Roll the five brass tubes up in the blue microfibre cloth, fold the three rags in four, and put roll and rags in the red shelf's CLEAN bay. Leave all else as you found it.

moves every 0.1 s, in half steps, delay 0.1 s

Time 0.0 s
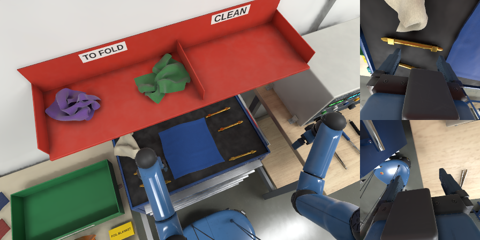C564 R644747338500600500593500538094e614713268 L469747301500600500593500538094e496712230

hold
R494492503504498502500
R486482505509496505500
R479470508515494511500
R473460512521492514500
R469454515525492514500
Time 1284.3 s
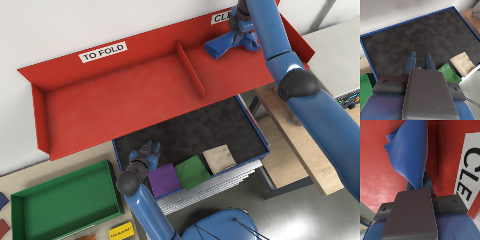C564 R552660414494599515463484591017e580625333 L473705321520562576597500475024e503702217

hold
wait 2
R500504502500500498515
R500504502498500498508
hold
R498504502
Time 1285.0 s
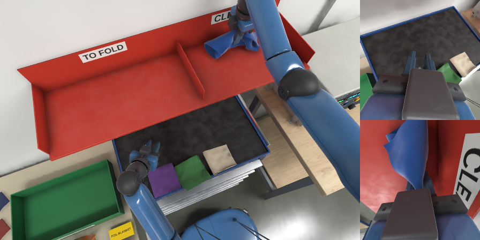C564 R552660414494599514462485591026e580624333 L473705321520562576597500475024e503702217

hold
hold
hold
hold
hold
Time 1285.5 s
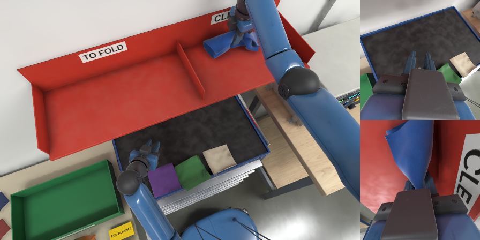C564 R551660414494599514462485591025e580623333 L473705322520562576597500475024e503702217

hold
hold
R502502498500500500509
hold
R502504498
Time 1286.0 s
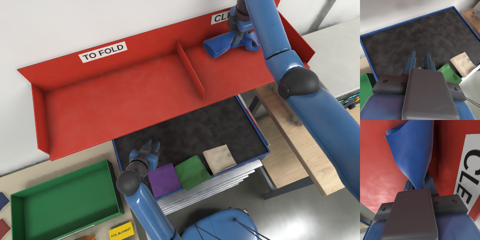C564 R551661414494599514462485591025e580624333 L473705322520562576597500475024e503702217

hold
R500502500502498502500
R500502500
R502504498500500500500
hold
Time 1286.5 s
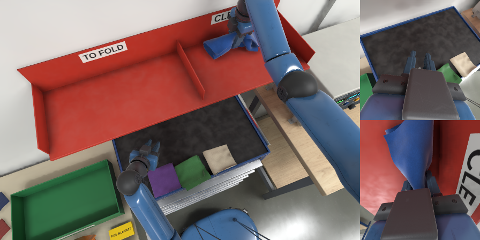C564 R551662414494599515462484591034e580627333 L473705322520562576597500475024e503702217

R500498500
hold
hold
hold
R500500498500500500511
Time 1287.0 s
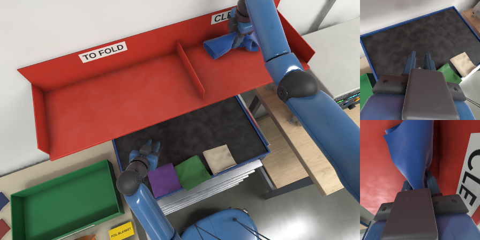C564 R552662414494599515462484591034e580626333 L473705322520562576597500475024e503702217

hold
hold
hold
R500500498
R500500498500502500500
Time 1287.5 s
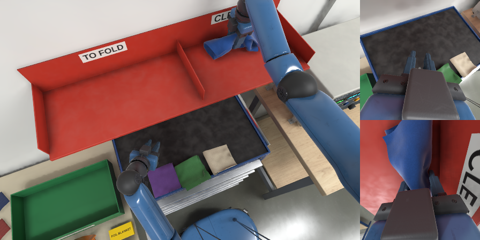C564 R552662414494599515462484591045e580627333 L473705322520562576597500475024e503702217

hold
R500500500
hold
hold
R502500500500500500512
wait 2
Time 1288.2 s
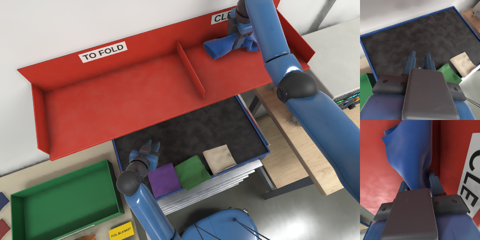C564 R552662414494599515463484591045e580627333 L473705322520562576597500475024e503702217

R500500498
hold
R500500498500498498500
hold
R500500500500500500500
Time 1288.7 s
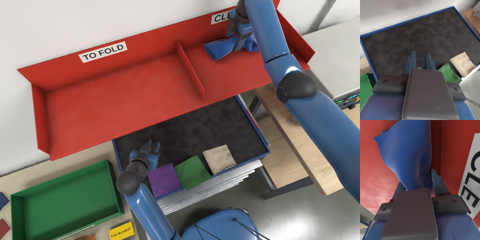C564 R552662414495599514462485591057e580627333 L473705322520562576597500475024e503702217

hold
hold
R502498498502500502525
R502496496
R502496496502500502500
R502496496502500502500
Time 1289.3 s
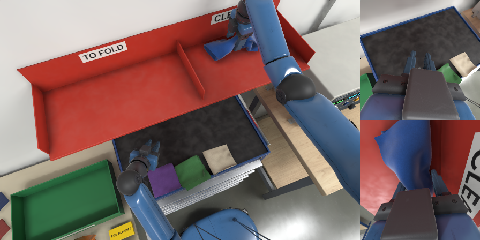C564 R552662413494599516462483591057e581629333 L473705322520562576597500475024e503702217

R502498496502500502500
R502498496504500502500
hold
hold
hold
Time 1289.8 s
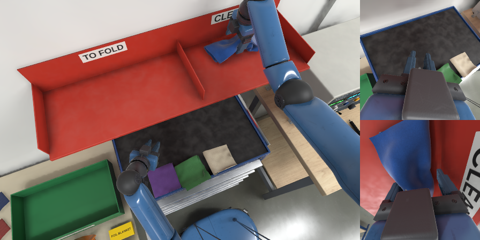C564 R552661412492598518462480591083e581634332 L473705322520562576597500475024e503702217

hold
hold
R500498500
hold
hold
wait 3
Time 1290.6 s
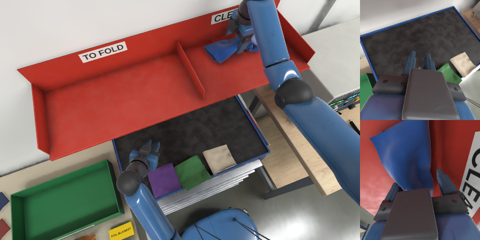C564 R552661413492598518462480591083e581633332 L473705322520562576597500475024e503702217

hold
hold
R500488500504500502500
R500476498510500505500
R500466496519500506500
R502458496523500508500
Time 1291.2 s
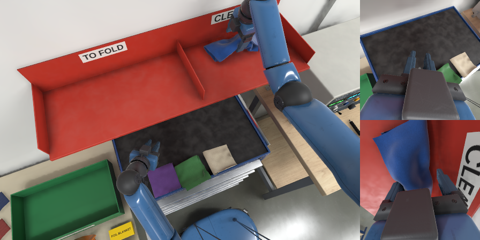C564 R552658412490597524463474589083e581636331 L473705322520562576597500475024e503702217

R501454494523500510500
R503456494525500510500
R503458492525500510500
R505458488523500510500
R507462483521500510500
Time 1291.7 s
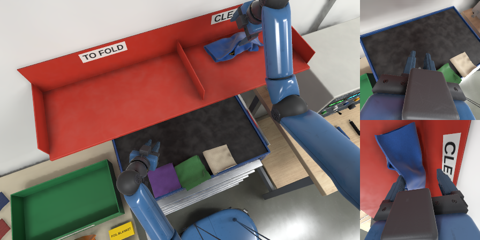C564 R553646410481587546467451580082e583647328 L473705322520562576597500475024e503702217

R510468477521500508500
R510474479517500507500
R507480485512500505500
R503488494506500503500
hold
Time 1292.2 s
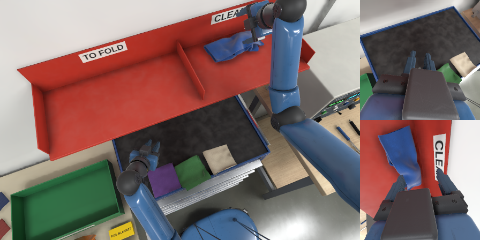C564 R555638406476577559470436571082e585655324 L473705321520562576597500475024e503702217

hold
hold
R506502499496504504492
R512502499495508510500
R518502502492510519500
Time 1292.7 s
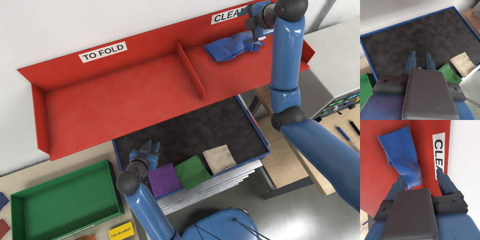C564 R556638406475577558474437573082e585656324 L473705322520562576597500475024e503702217

R524504504488512523500
R526504504488514523500
R524504504488514523492
R525502506488514523500
R524502504488514523492
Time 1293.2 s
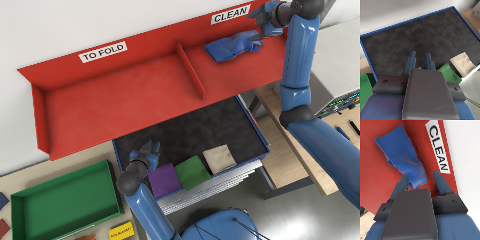C564 R562639407465577554497442581066e592656326 L473705322520562576597500475024e503702217

R522502504488514523500
R524502504488514523492
R524504504488514523500
R524504504488514523500
R523506506488514523500
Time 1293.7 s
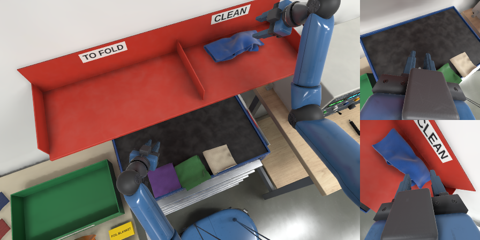C564 R569640408456574550520454586050e600657327 L473705322520562576597500475024e503702217

R521510506490514523500
R520510504490514523500
R520510502488512523500
R522510504488514523500
R523510506488514523500
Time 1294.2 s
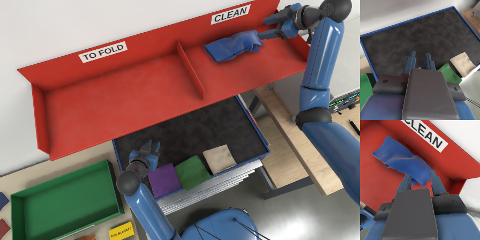C564 R575643410446569549541470586050e607660326 L473705322520562576597500475024e503702217

R520510504488514523500
R520510504488514523500
R521510506488514523500
R521510506490514523500
R516508503492510519500
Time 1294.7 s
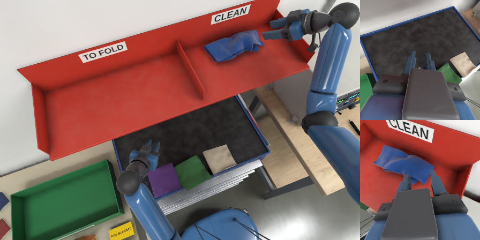C564 R580646412438561549557492582050e613663323 L473705322520562576597500475024e503702217

R514504501493508515500
R508502501
hold
R498500500500500500500
hold
R498500498500500500523
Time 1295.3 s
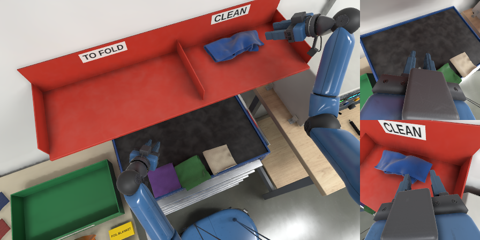C564 R583647412435557550561500579050e616665322 L473705322520562576597500475024e503702217

R491502493500506500500
R483508485500512500500
R472512476500518500500
R463514471500522500500
R459514470500524500500
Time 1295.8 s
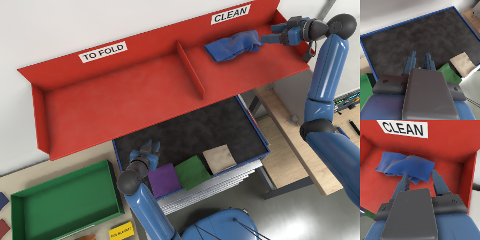C564 R579649409440558555568500574067e612670318 L473705322520562576597500475024e503702217

R461518471500524500500
R465522473500524500500
R470528475500526500500
R472532476500526500500
R474532478500524500500
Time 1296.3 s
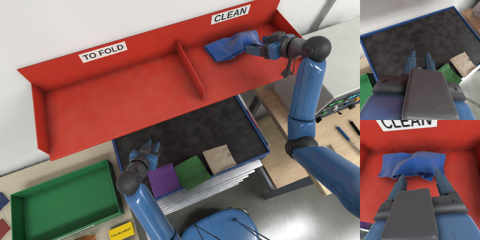C564 R569655401455557568583500555073e602680308 L473705322520562576597500475024e503702217

R479528486500520500500
R482524498500512500500
R486516505500506500500
R493508509
R499502506
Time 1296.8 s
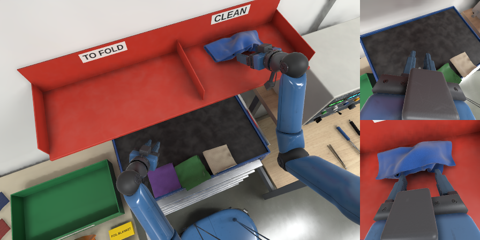C564 R563662399466557575591500541073e597685301 L473705321520562576597500475024e503702217

hold
hold
hold
R496498504
R495498512
